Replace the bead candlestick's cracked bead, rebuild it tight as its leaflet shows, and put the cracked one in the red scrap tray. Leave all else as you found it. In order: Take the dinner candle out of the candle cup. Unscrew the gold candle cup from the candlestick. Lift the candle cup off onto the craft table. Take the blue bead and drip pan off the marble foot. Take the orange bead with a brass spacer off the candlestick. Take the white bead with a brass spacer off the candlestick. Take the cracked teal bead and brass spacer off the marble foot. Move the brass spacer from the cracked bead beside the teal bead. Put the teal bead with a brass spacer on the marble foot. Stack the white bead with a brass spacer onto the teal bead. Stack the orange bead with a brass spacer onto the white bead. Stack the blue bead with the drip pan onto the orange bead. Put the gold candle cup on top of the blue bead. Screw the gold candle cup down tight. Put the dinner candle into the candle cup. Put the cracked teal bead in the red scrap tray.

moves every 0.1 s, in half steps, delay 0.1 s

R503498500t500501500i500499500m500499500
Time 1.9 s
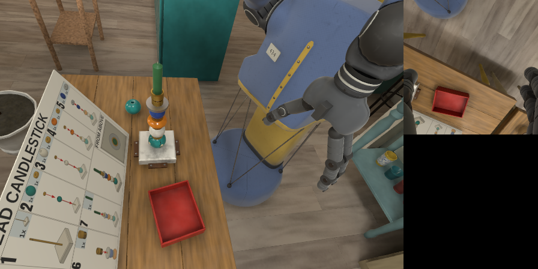C551 R567595324500600500556500417152t500408677i515590678m485590678e510492419

R501484502t500509500i500491500m500491500
R500460503t500512500i500488500m500488500e518476519
R491432505t500511499i500489499m500489499e540448542
R480410511t500508499i500490499m500490499e543440555
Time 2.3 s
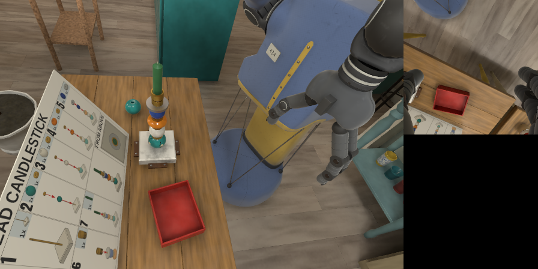C551 R566588325500600500556501417135t500420677i515578678m485578678e515486424

R461404519t500506500i500489500m500489500e527448561
R439418529t500506500i500488500m500488500e505462563
R420438535t500506500i500488500m500488500
R406460540t500507500i500488500m500488500
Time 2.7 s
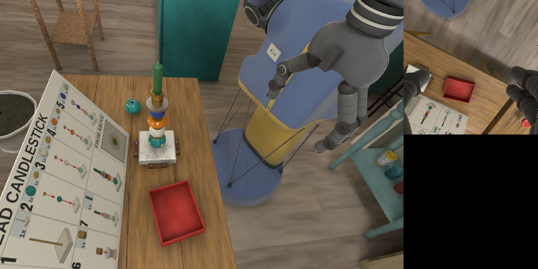C551 R557573329500600500556500417115t500428677i515565678m485565678e517479434

R402478544t500508500i500488500m500488500
R399490547t500509500i500488500m500488500e463494559
R400496545t500509500i500488500m500488500e464496558
R400498545t500509500i500488500m500488500e466500556
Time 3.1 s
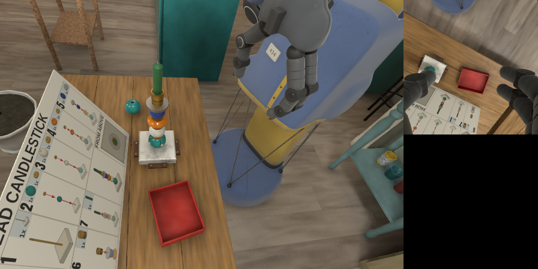C551 R535569338501600500556500417091t500438677i515551678m485551678e510477447

R400500545t500510500i500488500m500488500e468502552
R399498544t500510500i500488500m500488500e471502550
R399498544t500511500i500488500m500488500e472502548
R400498545t500512500i500488500m500488500e477504547
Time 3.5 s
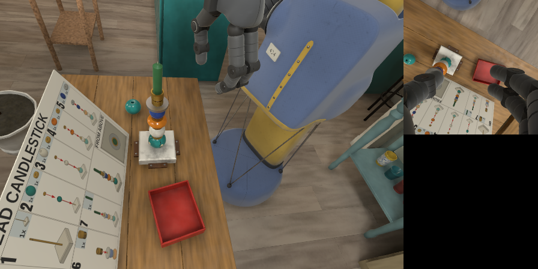C551 R511569349501600500556500417060t500451677i515534678m485534678e501477462

R400498545t500512500i500495500m500495500e479504543
R400498545t500512500i500495500m500495500e480504542
R412498538t500512500e484504534
R434498530t500503499e488504523
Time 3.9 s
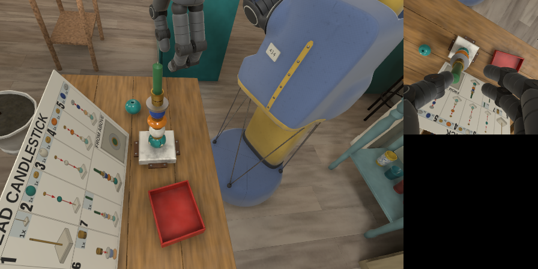C551 R490569358501600500556499417037t500467677i515526678m485526678e496478471

R461498516t500510497i500490498m500490498e493502511
R485498507t500503500i500499500m500499500e497500503
Rt500511498i500493498m500493498e500500497
Rt500500502i500504501m500504501
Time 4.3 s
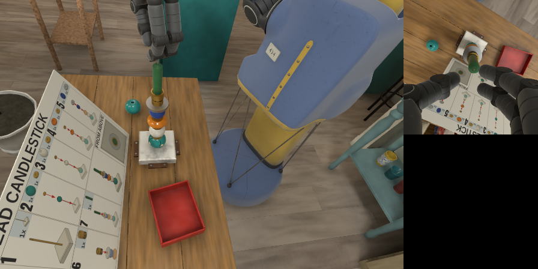C551 R484569360500600500556500417025t500474675i515521677m485521677e496478473

Rt500499501
hold
Rt500499500
R506496498
hold
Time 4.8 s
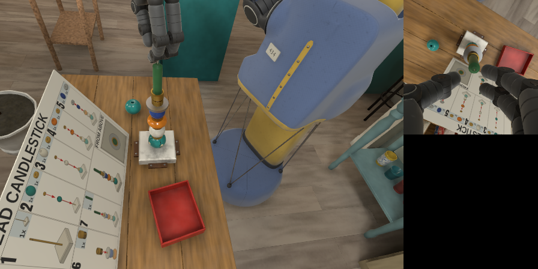C551 R484569360500600500556500417029t500473676i515525678m485525678e496478473

hold
hold
R508504501i500499500m500499500
R511516501t500503499i500497499m500497499
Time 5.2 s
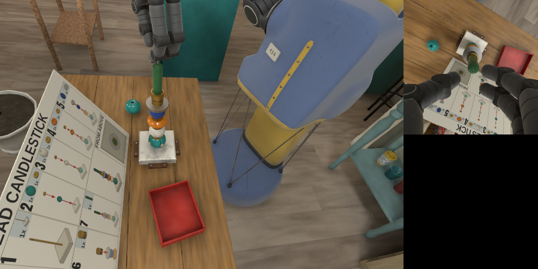C551 R485569360500600500556500417029t500473676i515525678m485525678e496478472

R508540501t500502500i500498500m500498500
R504564499t500503499i500498499m500498499e459530500
R502580499t500500501i500500501m500500501e452538498
R504580499t500502500i500498500m500498500e453538497
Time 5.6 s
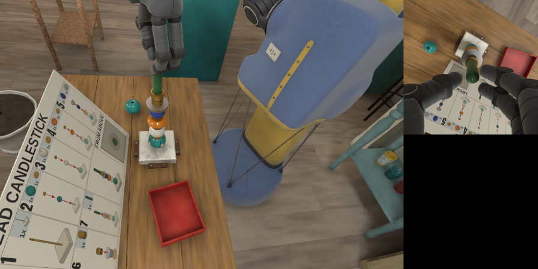C551 R486579360500600501556501417024t500476676i515522678m485522678e491481472

R506564501e462532498
R506544501e473524499
R504520499t500505499i500496499m500496499e483514501
Rt500500501i500499500m500499500e490508500
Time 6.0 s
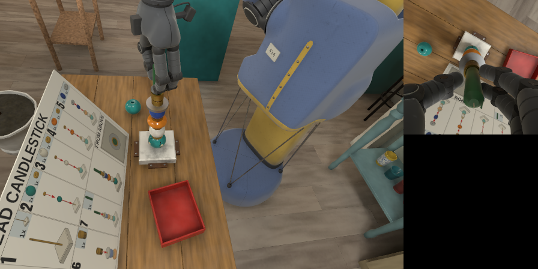C551 R486592360500600501556501417021t500477676i515521678m485521678e484487471

Rt500503499i500497499m500497499
Rt500502501i500498501m500498501
Rt500504501i500496501m500496501
Rt500503501
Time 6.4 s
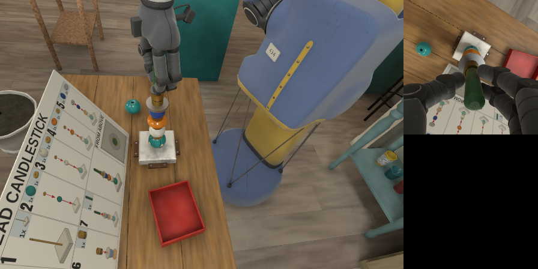C551 R486592360500600500556500417014t500481677i515518678m485518678e483488471

Rt500499500i500495500m500495500
Rt500504498i500497499m500497499
R503498500500500500500t500508497i500496498m500495498
Rt500512495i500495497m500494497
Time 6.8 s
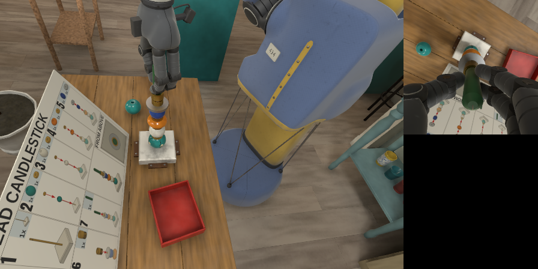C551 R486592360500600500556500417012t500482677i515515678m485516678e483488471

Rt500510496i500494497
Rt500510496i500493497m500492497
hold
hold
R504480499
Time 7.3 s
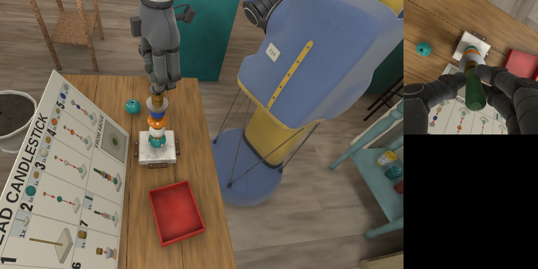C551 R486592360500600500556500417010t500483676i515515678m485516678e483488471

R503464497
R503454495
R501458489
R499484467500508500500e513496469
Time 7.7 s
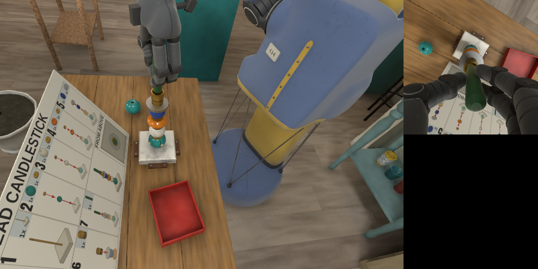C551 R486584359500600500556500417010t500483676i515515678m485516678e487485471

R499514442500516500500
R498544422500522500500
R496562413501526502500
R494574414501530502500
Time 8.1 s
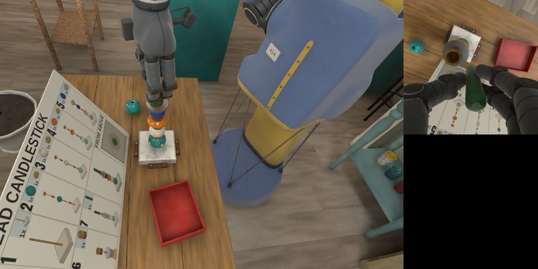C551 R485592345500600501544501410010t500483676i515515678m485516678e486490456

R497580417498530501500e477558412
R498584422497530503500e478562420
R498584424498532501500e479566421
R498586422498532501500e481570417
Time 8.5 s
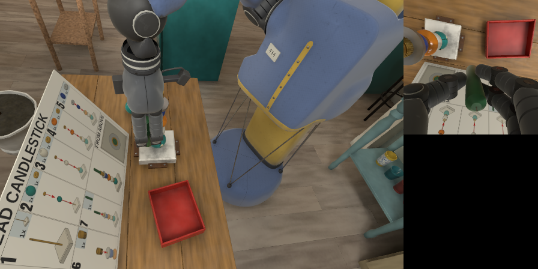C551 R484607330500600501526501403010t500483676i515515678m485516678e484498442

R497586420498530501500e485572419
R496588423498530501500e489574421
R496588426497530503500e492578424
R496594436497530503500e490580431
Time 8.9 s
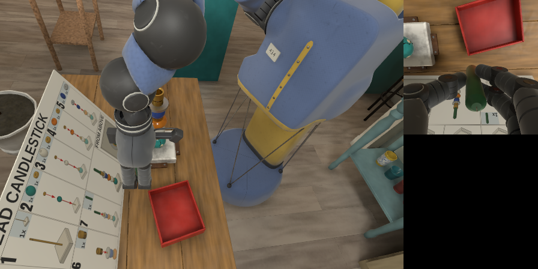C551 R483625314501600501504501400010t500483676i515515678m485516678e482513424

R498600447498530501500e487582440
R499596467498522501500e483574457
R500586482497512503500e480564472
R501558494497506503500e481544487
